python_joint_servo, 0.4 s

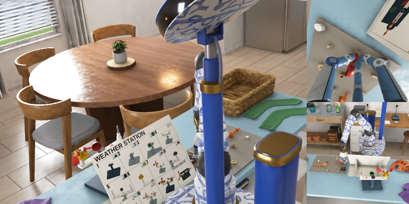R joints 50 32 6 122 -8 27 -39, 328 -273 45, -1 0 -100, 100 0 -1, 6, tips 0 -16 147, 7 5 146, -6 4 146. Torso joints 583. Base. Camera -594 828 1048, 67 -60 -43, -70 -71 -10
arm.servo_j([0.878, 0.555, 0.100, 2.133, -0.132, 0.463, -0.674])
arm.gripper.move(0.006)
arm.move_thumb(0.000, -0.016, 0.147)
arm.move_index(0.007, 0.005, 0.146)
arm.move_middle(-0.006, 0.004, 0.146)
torso.move(0.583)
base.move(0.000, 0.000, 0.000)

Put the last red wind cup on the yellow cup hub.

arm.servo_j([0.881, 0.525, 0.107, 2.136, -0.126, 0.489, -0.677])
arm.gripper.move(0.000)
arm.move_thumb(0.000, -0.007, 0.143)
arm.move_index(0.000, -0.001, 0.141)
arm.move_middle(0.003, -0.002, 0.141)
